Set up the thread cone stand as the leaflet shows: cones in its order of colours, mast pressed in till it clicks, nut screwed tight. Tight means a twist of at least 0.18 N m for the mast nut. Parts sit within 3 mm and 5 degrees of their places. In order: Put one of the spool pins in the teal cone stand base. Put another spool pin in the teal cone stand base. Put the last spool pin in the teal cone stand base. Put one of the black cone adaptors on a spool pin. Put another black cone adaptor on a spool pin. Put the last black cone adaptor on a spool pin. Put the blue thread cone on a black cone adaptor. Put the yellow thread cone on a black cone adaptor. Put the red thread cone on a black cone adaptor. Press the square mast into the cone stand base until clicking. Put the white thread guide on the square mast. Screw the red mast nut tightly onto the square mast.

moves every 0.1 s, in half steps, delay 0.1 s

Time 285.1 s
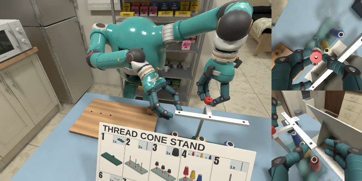C537 R527588338551553433421500439034t500474646i512525647m488525647e444579426 L559583347501600500526500403019t500519646i512482646m488483647e593530413

L498500499502608501500e501504498
L499500502502608501500
L499500502500608500500
L500500500500608500500
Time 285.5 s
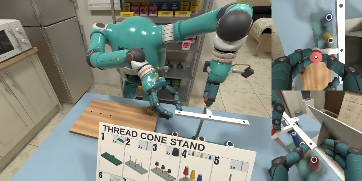C537 R527588338551553433421500439034t500474646i512525647m488525647e444578426 L559583347501600500439501421019t500519645i512482647m488483647e594532412

L500500500503608500500e500502500
L499500502503608500500
L499500502502608501500
L502500501502608501500
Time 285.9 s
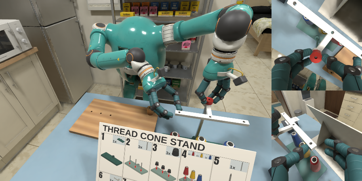C537 R527588338552553433421500439034t500474646i512525647m488525647e444578426 L559583347501600501401501489019t500519645i512482647m488483647e594533412

L500500500502608501500
L500500500500608500500e502500501
L500500500500608500500
L500500500502608501500
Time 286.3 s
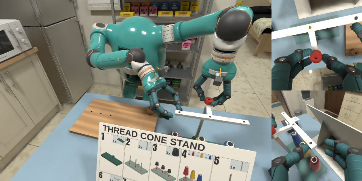C537 R527588338552553433421500439034t500474646i512525647m488525647e444578426 L559583347501600500418501557019t500519645i512482647m488483647e594534412

L501500498503608500500
L500500500501608498500
L500500500502608501500e500500500
L501500498502600501500t500493498i500505498m500506498
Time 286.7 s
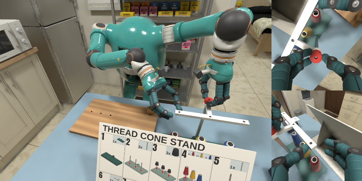C537 R527588338552553433421500439034t500474646i512525647m488525647e444578426 L559583347501600500485500599019t500519645i512482646m488483647e595536411

L500500500500562500500t500498499i500502499m500502499
Lt500501500i500499500m500499500
Lt500502500i500498500m500498500
L498500499500490500500t500503500i500496500m500496500
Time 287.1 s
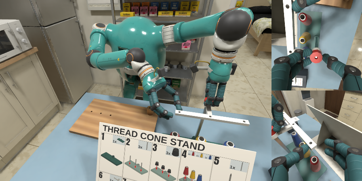C537 R527588338551553433421500439034t500474646i512525647m488525647e444578426 L559583347501600500522500598022t500521646i512482646m488482647e595536411

L498500499500454500500t500503500i500496500m500496500
L500500500500414500500
L500502500500396500500m500498500
L500500500498394499500e498490503
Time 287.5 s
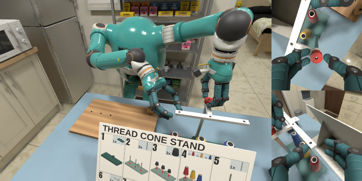C537 R527588338551553433421500439034t500474646i512525647m488525647e444578426 L559583347501600501478500598029t500524646i512478646m488478647e595536411

L498500499498392499500
L497498500497392500500
L500502500498392499500
L501500498498394499500e498492503
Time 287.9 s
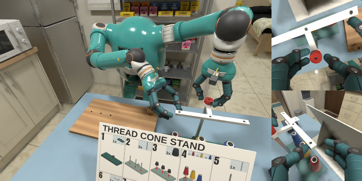C537 R527588338552553433421500439034t500474646i512525647m488525647e444578426 L559583347501600501414501552029t500524646i512477646m488477647e594535411

L501500498497394500500
L500498500497392500500
L500500500500392500500
L501500498500394500500e494492501
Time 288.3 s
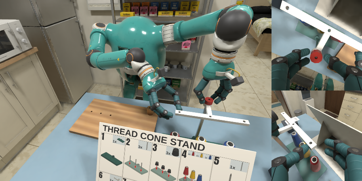C537 R527588338552553433421500439034t500474646i512525647m488525647e444578426 L559583347501600501407501464029t500524646i512477646m488477647e594533412

L501500498498394499500
L500498500498392499500
L500498500497392500500
L500500500497392500500e498490503
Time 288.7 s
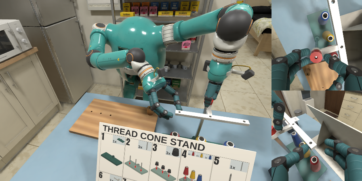C537 R527588338552553433421500439034t500474646i512525647m488525647e444578426 L559583347501600501461501408029t500524646i512477646m488477647e593532412

L500500500498392499500
L500500500500394500500
L503500500498394499500
L503500500498392499500e496490502
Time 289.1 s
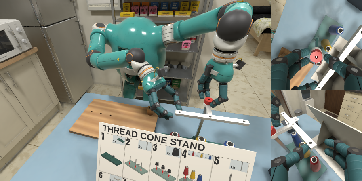C537 R527588338551553433421500439034t500474646i512525647m488525647e444579425 L559583347501600501539500408029t500524646i512477646m488477647e593531412

L500500500497392500500
L499500502497394500500
L500500503500394500500
L502500501500392500500e495488503
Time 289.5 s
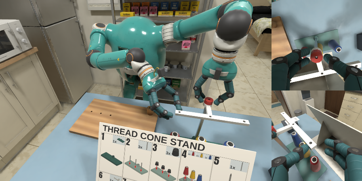C537 R527588338552553433421500439034t500474646i512525647m488525647e444578426 L559583347501600500590499456029t500524646i512477646m488477647e593529413

L500500500498392499500
L497498500497394500500t500495500i500504500m500505500
L500500500499392502500t500494500i500505500m500506500
L502500501500400500500t500494500
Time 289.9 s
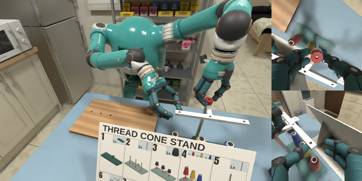C537 R527588338552553433421500439034t500474646i512525647m488525647e444578426 L559583347501600500590499544024t500521646i512480646m488480647e592527414

L500500500500438500500t500500499i500505500m500506499
L497500500500478500500t500497499i500501500m500502499
Lt500493498i500502499m500504499
Lt500489496i500503498m500505498
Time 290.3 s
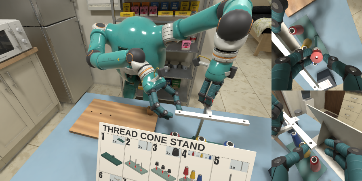C537 R527588338552553433421500439034t500474646i512525647m488525647e444578426 L559583347501600501574499567021t500521646i512482647m488483647e592527414

L500500500500508500500t500486495i500507497m500508497
L500498500500542500500t500481492i500512496m500513495e499496502
L498498499500580500500t500480491i500513495m500515494
L498498499500598500500
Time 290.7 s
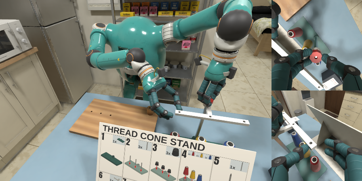C537 R527588338552553433421500439034t500474646i512525647m488525647e444578426 L559583347501600501591499541018t500518645i512483646m488483646e592527414

L498498499502602501500
L498498499502602501500t500481492
L498498499500600500500
L498498499500600500500e498502496
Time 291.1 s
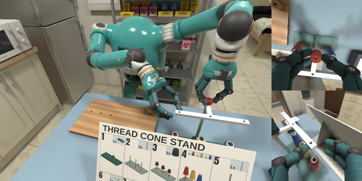C537 R527588338551553433421500439034t500474646i512525647m488525647e444578426 L559583347501600500594499467018t500518645i512483646m488483646e593529413

L498498499503602500500
L497498500501602498500t500483493i500511496m500512495
L497498500500602500500t500487495i500509497m500510497
L497498500502602501500
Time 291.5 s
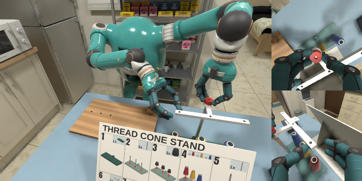C537 R527588338551553433421500439034t500474646i512525647m488525647e444578426 L559583347501600500554500416018t500518645i512483646m488483646e593530413

L497500500502602501500t500484494i500510497m500511496e498502496
L499500502501602498500t500486495i500509497m500511496
L499498502501594498500t500485494i500511496m500512496
L500500500502558501500t500483493i500512496m500513495
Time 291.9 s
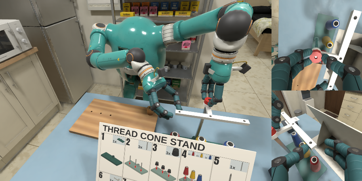C537 R527588338551553433421500439034t500474646i512525647m488525647e444578426 L559583347501600500481501402018t500518645i512483646m488483646e593531412

Lt500486495i500509497m500510496
L500498500500504500500t500487495
hold
Lm500511496
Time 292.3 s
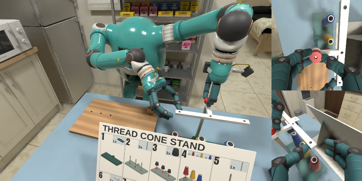C537 R527588338551553433421500439034t500474646i512525647m488525647e444578426 L559583347501600501464501407018t500518645i512482646m488483646e593532412

hold
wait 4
L499498502500522500500
L499498502500542500500
L499498502500550500500
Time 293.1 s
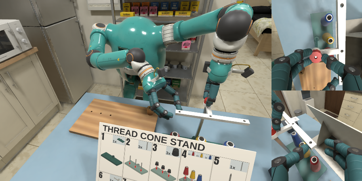C537 R527588338552553433421500439034t500474646i512525647m488525647e444578426 L559583347501600500454501411018t500518645i512482646m488483646e593532412

L500498500500552500500
L500498500502552501500e497496500
L500498500502552501500
L499498502500552500500
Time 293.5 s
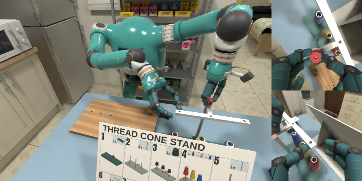C537 R527588338552553433421500439034t500474646i512525647m488525647e444578426 L559583347501600501424501435018t500518645i512482646m488483646e593532412

L499498502500552500500
L500498500500552500500
L500498500500552500500
L500498500501552498500
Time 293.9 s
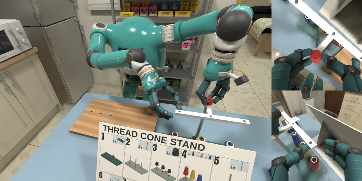C537 R527588338552553433421500439034t500474646i512525647m488525647e444578426 L559583347501600500405501470018t500518645i512482646m488483646e594533412

L500498500501552498500t500485494i500512496m500512496
L500498500500552500500t500483493i500513495m500514495
Rt500500499 L502498501502552501500t500481492i500515494m500515494
L500498500502552501500e499496502
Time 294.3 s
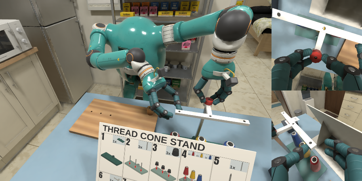C537 R527588338552553433421500439034t500473646i512525647m488525647e444578426 L559583347501600501401501513018t500518645i512482646m488483646e594534411

L500498500500550500500
Rt500501500 L500498500500538500500
L500498500500524500500
L500498497500518500500
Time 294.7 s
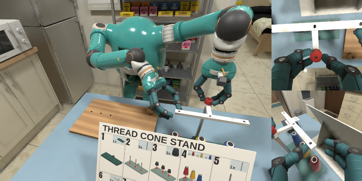C537 R527588338552553433421500439034t500474645i512525647m488525647e444578426 L559583348501600501408501540018t500518645i512482646m488485646e594534412

L498498496500518500500
L498498496500518500500m500512495
L497498498500518500500
Rt500501500 L497498498500518500500
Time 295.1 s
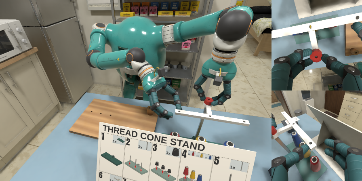C537 R527588338552553433421500439034t500474645i512525647m488525647e444578426 L559583347501600501414500552017t500518645i512482646m488485646e594534412

L498498499500518500500
L500498497500518500500
L498498496500518500500
L497498498500518500500
